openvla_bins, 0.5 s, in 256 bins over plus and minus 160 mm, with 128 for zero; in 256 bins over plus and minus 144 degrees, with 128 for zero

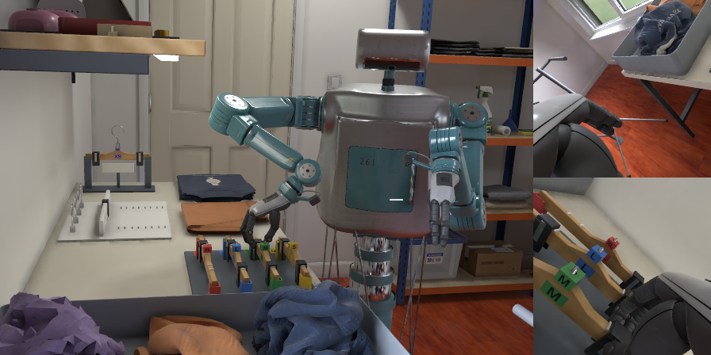R -21 168 1496, -16 97 17, -97 -12 -23, 14, tips 14 33 124, 25 62 125, 5 62 125. L 383 125 1323, -4 98 21, 17 -20 96, 96, tips 15 12 123, 21 -106 124, 4 -106 125. Base. Camera 548, 4 -98 -21

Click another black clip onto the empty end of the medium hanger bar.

129 115 125 128 128 128 0 124 105 140 130 140 133 128 138 133 128 128 128 128 128 128 255 128 128 128 128 128 128 128 128 128 128 128 128
